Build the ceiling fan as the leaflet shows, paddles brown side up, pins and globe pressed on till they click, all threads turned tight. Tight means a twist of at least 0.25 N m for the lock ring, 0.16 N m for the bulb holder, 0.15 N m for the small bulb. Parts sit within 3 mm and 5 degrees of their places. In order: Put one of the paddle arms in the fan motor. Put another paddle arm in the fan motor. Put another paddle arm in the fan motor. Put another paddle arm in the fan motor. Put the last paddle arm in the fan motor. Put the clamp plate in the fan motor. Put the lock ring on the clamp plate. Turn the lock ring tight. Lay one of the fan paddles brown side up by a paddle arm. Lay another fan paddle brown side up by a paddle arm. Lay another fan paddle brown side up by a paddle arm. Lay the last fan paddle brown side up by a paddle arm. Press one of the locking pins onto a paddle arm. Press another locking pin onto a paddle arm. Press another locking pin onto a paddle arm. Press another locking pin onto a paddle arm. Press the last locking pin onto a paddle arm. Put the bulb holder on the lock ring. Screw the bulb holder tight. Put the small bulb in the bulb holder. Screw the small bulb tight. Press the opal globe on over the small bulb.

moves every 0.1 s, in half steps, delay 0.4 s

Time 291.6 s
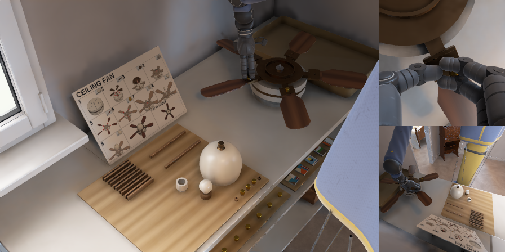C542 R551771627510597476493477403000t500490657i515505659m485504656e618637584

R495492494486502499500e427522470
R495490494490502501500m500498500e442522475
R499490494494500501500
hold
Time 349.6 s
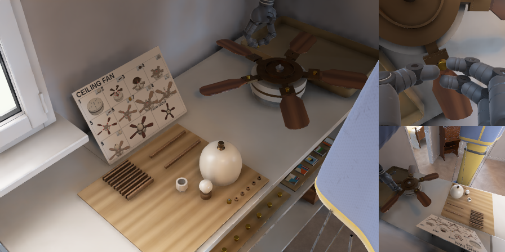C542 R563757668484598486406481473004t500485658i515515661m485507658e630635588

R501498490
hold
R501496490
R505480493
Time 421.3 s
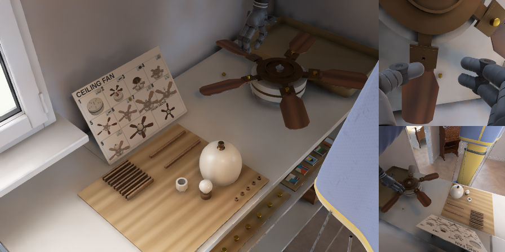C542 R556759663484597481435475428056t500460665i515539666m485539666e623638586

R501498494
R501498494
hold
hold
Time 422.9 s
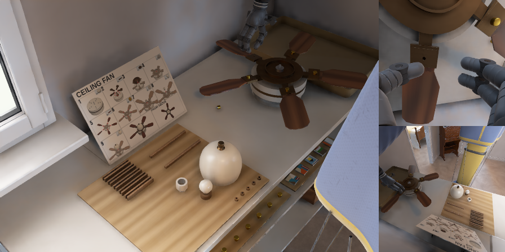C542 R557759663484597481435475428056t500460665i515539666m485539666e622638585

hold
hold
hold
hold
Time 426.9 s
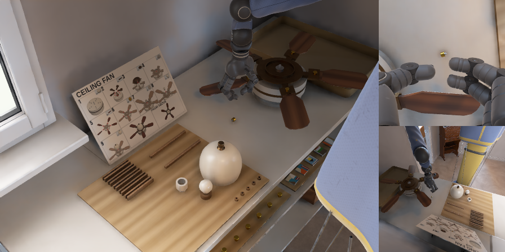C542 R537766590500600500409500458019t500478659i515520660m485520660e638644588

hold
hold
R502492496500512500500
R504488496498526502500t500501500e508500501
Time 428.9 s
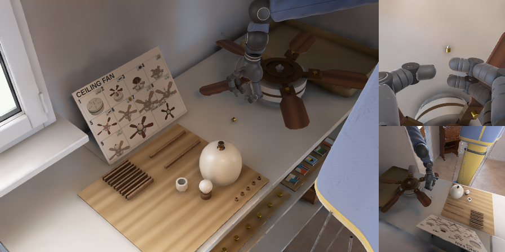C542 R542766587488599506439487579018t500479659i515520660m485520660e656656587

R502574496502512502500
R500550496e495526490
R500522496
hold
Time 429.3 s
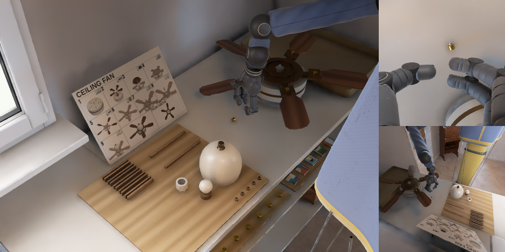C542 R543780586489599512470485594018t500479659i515520660m485520660e657665584

hold
hold
R494504503500498500500
R489512507500496500500
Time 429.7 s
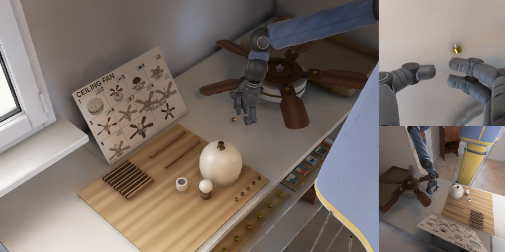C542 R543790586488599513474485595018t500479659i515520660m485519660e656671582

R487516509502494500500
R487514511502494500500
R489512511
R489510509500498502500
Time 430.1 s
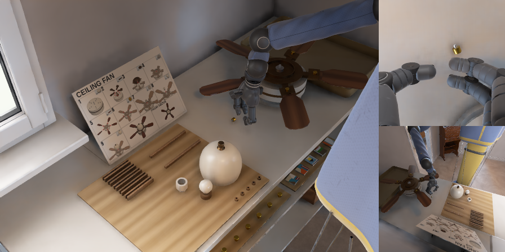C542 R543791587488599512473485595018t500479659i515520660m485519660e656671582

R491508507
R491506507
R489506507
R489508507
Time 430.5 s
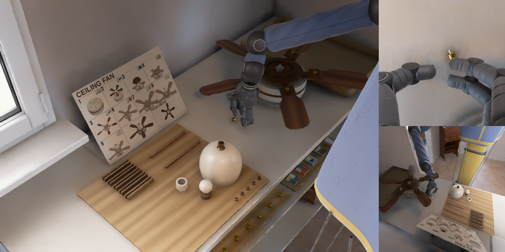C542 R540795590488598512470484594018t500479659i515520660m485519660e653673581

R490506505
R492506505
R494504503
R494504501
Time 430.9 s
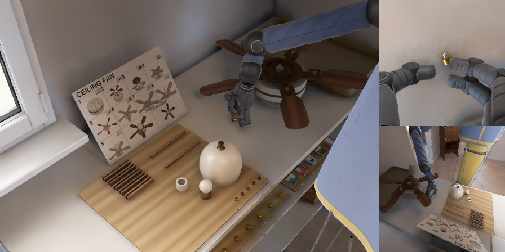C542 R538797592487598512469484594018t500479659i515520660m485519660e651674581

R494504501
R496504500
hold
R500498500
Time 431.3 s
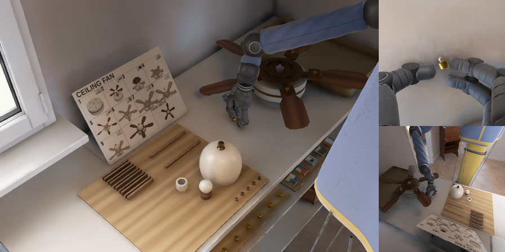C542 R536799593487598512469484594018t500479659i515520660m485519660e649675580

hold
hold
R500498496
R501498494t500502499i500499500m500499500
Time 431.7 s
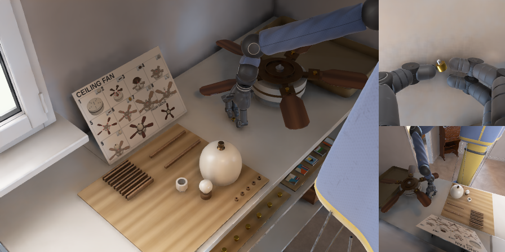C542 R536800594487598512469484594018t500479659i515520660m485519660e648676580

Rt500503500i500497500m500497500e494494503
Rt500504500i500495500m500495500
Rt500504500m500495500
Rt500504500i500495500m500495500
Rt500503500i500495500m500495500
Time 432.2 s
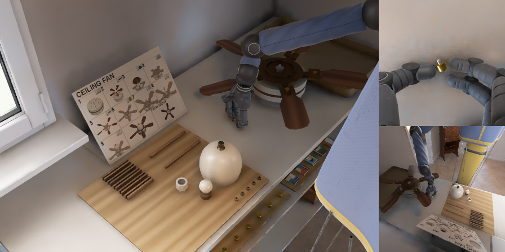C542 R536800594487598512469484594017t500480659i515520660m485519660e648676580

Rt500498500i500501500m500495500
Ri500501499m500495500
Rt500500499i500499499m500499500
Rt500503498i500497499m500500499
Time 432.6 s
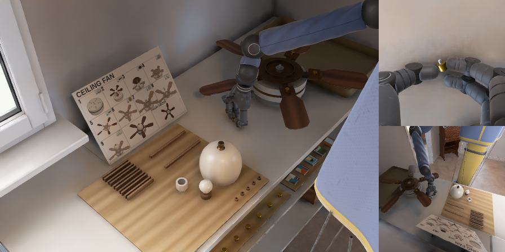C542 R536800594487598512469484594009t500484659i515515660m485515660e648675580

Rt500505498i500495499m500499499
Rt500501500i500499500m500499500
Rt500502499i500498499m500498500
Rt500503498i500497498m500498499
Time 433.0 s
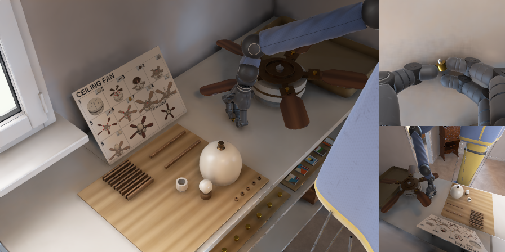C542 R536800594487598512469484594007t500483659i515515660m485509660e648675580

Rt500504498i500496498m500497499
hold
Rt500505498i500495497m500498499
hold
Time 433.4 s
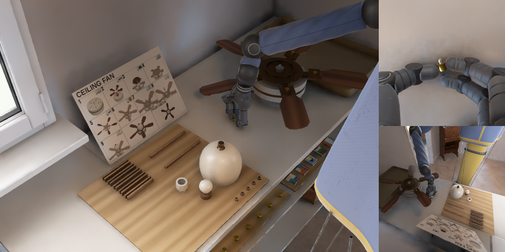C542 R536800594487598512469484594005t500484658i515514660m485508659e648675580

Rm500499500
Ri500494497m500499500
R502496496
R504494496
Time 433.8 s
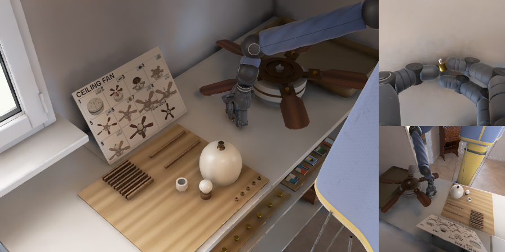C542 R536800594487598512469484594003t500485658i515515660m485506658e648675580

R507492491
R511492485
R516494479498500496500
R522496476493498493500
R524494474491498491500
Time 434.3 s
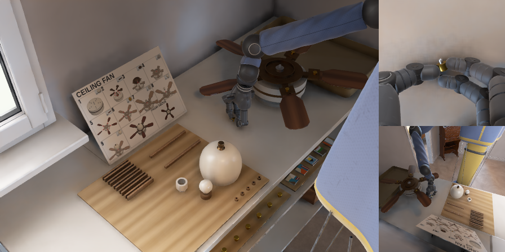C542 R536800593487598513469484594002t500485659i515515660m485505658e649675580

R524494474489500489500
R522494476487500489500
R516494480489500489500
R511496487493500493500
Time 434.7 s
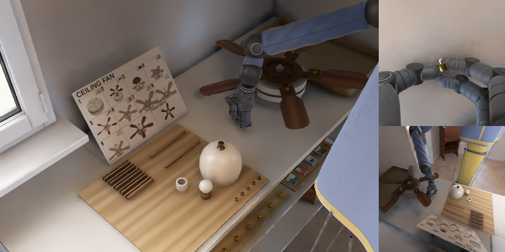C542 R540799590490599510468487594002t500485659i515515660m485505658e650675581

R505496492496500496500
hold
hold
hold
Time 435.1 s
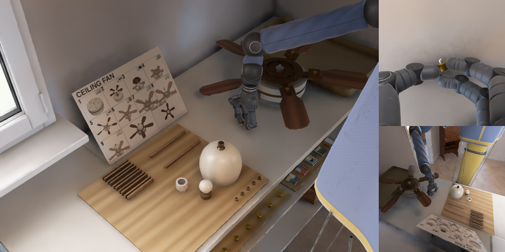C542 R545799585497600502468497595002t500485659i515515660m485505658e649674581

R500476496
R500450496
R500420498e505458516
R500396498e506446520
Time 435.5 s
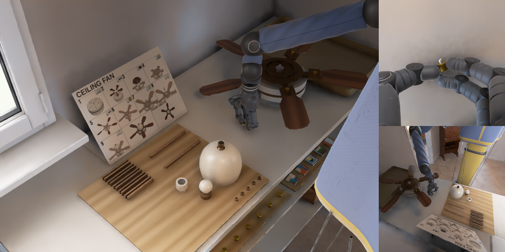C542 R546799584498600500468499595002t500485659i515515660m485505658e648674581

R500380498e508444519
R501380494500496500500e514442519
R498400482501482510500e534428521
R499436470502466520500e556444515
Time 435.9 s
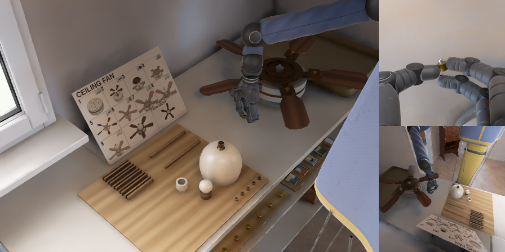C542 R546786584498600501468499595002t500485659i515515660m485505658e650669583

R499472462504456526500e574498500
R498498460506454528500e583532489
R498512460509454529500e585536485
R498512458513452531500e587530482
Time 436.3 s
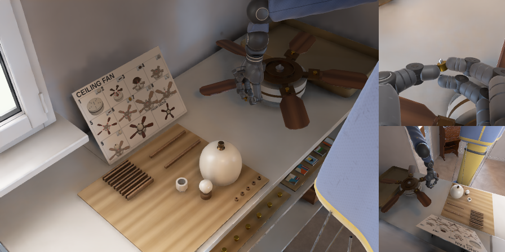C542 R546763582492600501459496591002t500485659i515515660m485505658e655655587

R500512454517454531500e587526480
R500512456519456530500e584526479
R498514456523456530500t500504498i500493497e580530475
R500514454525456530500e580528473
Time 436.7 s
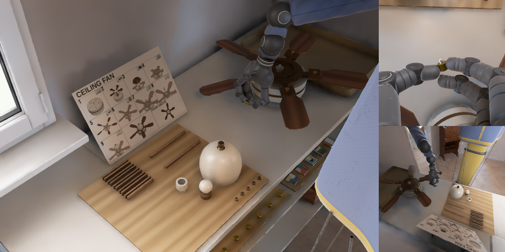C542 R545763573472596501433480571002t500485659i515515660m485505658e671657586

R502512454527458530500
R502514456531460529500
R502516452533462529500
R502516450534464527500
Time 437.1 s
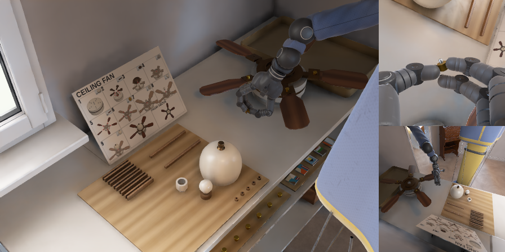C542 R544766564452588503420455541002t500485659i515515660m485505658e687662582

R504516451538466527500
R504518449540466527500e545538466
R506520449540468527500e537536469
R503518447542470526500
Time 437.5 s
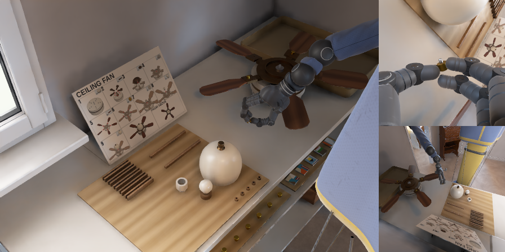C542 R544769555435576504424435505002t500485659i515515660m485505658e701669576

R505520443544470526500
R507520441544472524500
R509522439546474524500
R508524435546478524500e507552465
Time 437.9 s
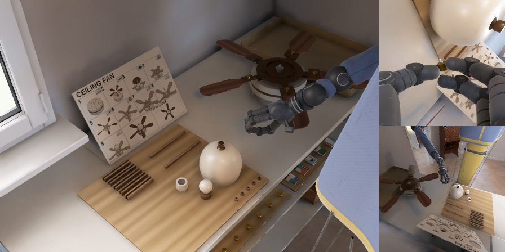C542 R544772544421561506441427467002t500485659i515515660m485505658e709676570

R510526429548480526500e501558464
R511528423548482526500e497562460
R513534423544488522500e494566456
R514540429538494519500e490566455
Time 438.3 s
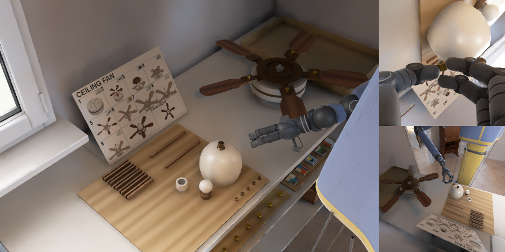C542 R545776532411545505464435433002t500485659i515515660m485505658e713687563

R510544453523498512500
R502536482508500505500
R500522496
hold
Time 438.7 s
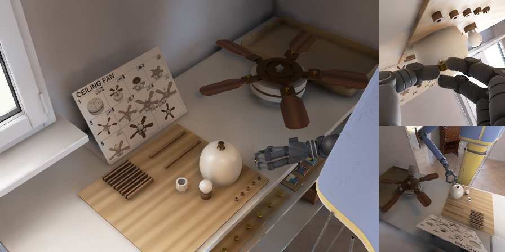C542 R548783516404527506482457411002t500485659i515515660m485505658e712699555

hold
hold
R500502496502500500500
R502506496
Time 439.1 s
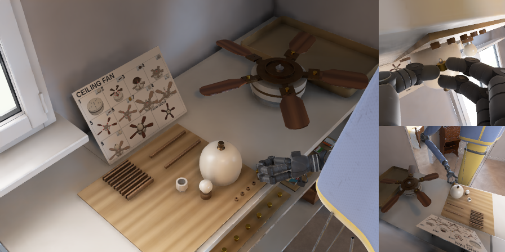C542 R549789512403523507485463408002t500485659i515515660m485505658e710707550

R502508496
R502508498
R500506498
R500506498
hold
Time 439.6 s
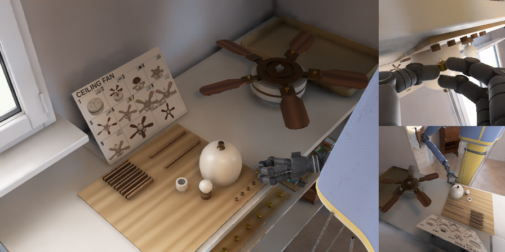C542 R549790512403523507485464408002t500485659i515515660m485505658e710708549

hold
hold
R502500498
R502502498
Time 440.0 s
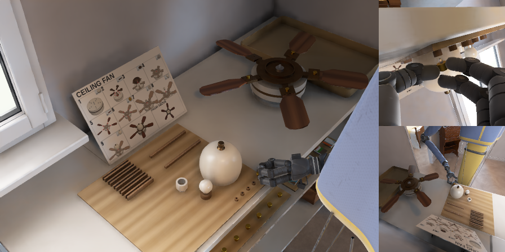C542 R549792512403523507484464408002t500485659i515515660m485505658e709709548

R500502498
R500502496
R502502496
R502502498
R500502500
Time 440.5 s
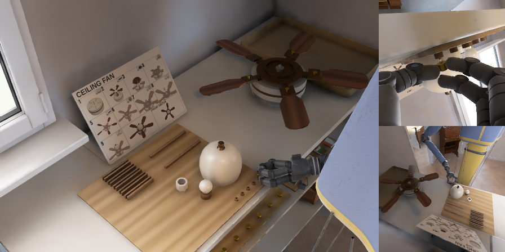C542 R550793512403523507484464408002t500485659i515515660m485505658e710709548

R500502498
hold
hold
R502500498i500492496m500499500
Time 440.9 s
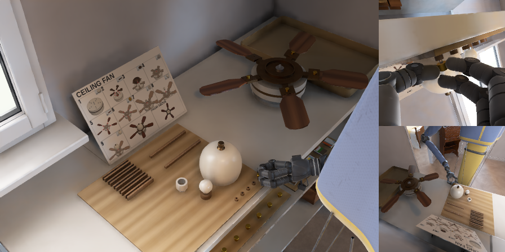C542 R550794512403523507485464408002t500485659i515515660m485505658e709709548

R502502498
hold
Rt500504498i500495497
Rt500501499i500498499
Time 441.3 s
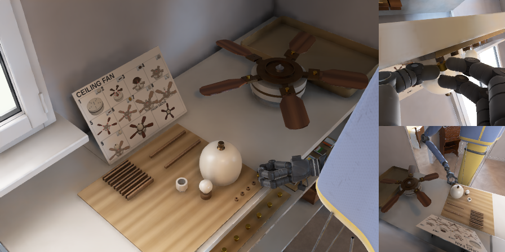C542 R550794512403523507484464408002t500485659i515515660m485505658e709710548

Rt500499500i500501500m500501500
Rt500498500i500502500m500503500
Rt500496500i500504500m500505500
Rt500495500i500505500m500506500
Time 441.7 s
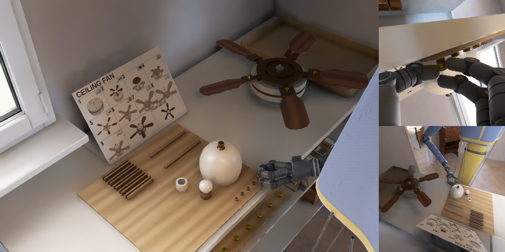C542 R550795512403523507484464408002t500485659i515514660m485504658e709710548

Rt500495500i500505500m500513501
Ri500502500m500511502
Rm500509502
hold
